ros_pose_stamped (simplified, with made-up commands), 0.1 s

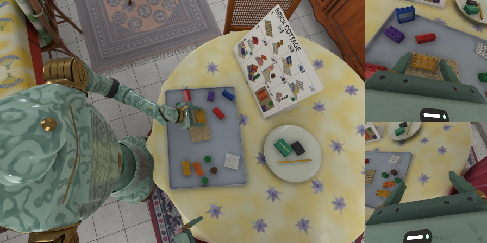R 465 -296 166, 72 26 -64, 34 -94 0, 110. L 495 192 48, 79 9 -61, 12 -99 1, 72. Base. Camera 384 -83 1039, 2 25 -97, 100 -6 1
right_pose: {position: {x: 0.4645, y: -0.2965, z: 0.1661}, orientation: {x: -0.893, y: -0.158, z: -0.416, w: 0.071}}
right_gripper: {position: 0.1100}
left_pose: {position: {x: 0.4949, y: 0.1917, z: 0.0477}, orientation: {x: -0.895, y: -0.054, z: -0.442, w: 0.022}}
left_gripper: {position: 0.0723}
base: {forward: 0.0000, left: 0.0000, turn_left: 0.000}

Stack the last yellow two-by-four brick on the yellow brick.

right_pose: {position: {x: 0.4644, y: -0.2963, z: 0.1658}, orientation: {x: -0.893, y: -0.158, z: -0.416, w: 0.071}}
left_pose: {position: {x: 0.4848, y: 0.1623, z: 0.0672}, orientation: {x: -0.897, y: -0.050, z: -0.438, w: 0.020}}
base: {forward: -0.0001, left: 0.0000, turn_left: 0.000}
